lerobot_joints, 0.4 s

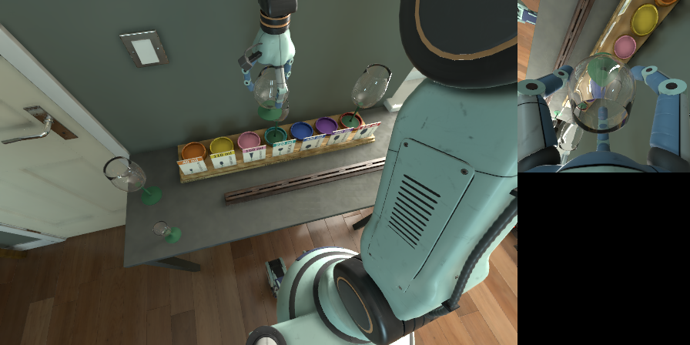R joints -7 12 92 -1 70 3, 467 55 334, -1 0 -100, 100 7 -1, 89, tips 0 -56 147, 45 25 146, -44 24 147. Torso joints 286. Base. Head -14 62. Camera 34 195 717, 45 -11 -88, -24 -97 0
{"j1.pos": -6.9, "j2.pos": 12.2, "j3.pos": 91.5, "j4.pos": -0.8, "j5.pos": 69.9, "j6.pos": 3.2, "grip.pos": 63, "thumb_x.pos": 0.0, "thumb_y.pos": -56.1, "thumb_z.pos": 147.0, "index_x.pos": 45.5, "index_y.pos": 24.6, "index_z.pos": 146.3, "middle_x.pos": -44.1, "middle_y.pos": 23.7, "middle_z.pos": 146.5, "t1.pos": 285.8, "forward.pos": 0.0, "left.pos": 0.0, "turn_left.pos": 0.0, "pan.pos": -13.8, "tilt.pos": 62.2}

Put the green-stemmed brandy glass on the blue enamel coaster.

{"j1.pos": 4.2, "j2.pos": 17.9, "j3.pos": 83.8, "j4.pos": 0.2, "j5.pos": 71.9, "j6.pos": -8.4, "grip.pos": 52, "thumb_x.pos": 0.0, "thumb_y.pos": -46.8, "thumb_z.pos": 146.8, "index_x.pos": 27.6, "index_y.pos": 17.4, "index_z.pos": 144.3, "middle_x.pos": -26.2, "middle_y.pos": 16.5, "middle_z.pos": 143.6, "t1.pos": 285.8, "forward.pos": 0.1, "left.pos": 0.0, "turn_left.pos": 0.0, "pan.pos": -13.6, "tilt.pos": 62.2}
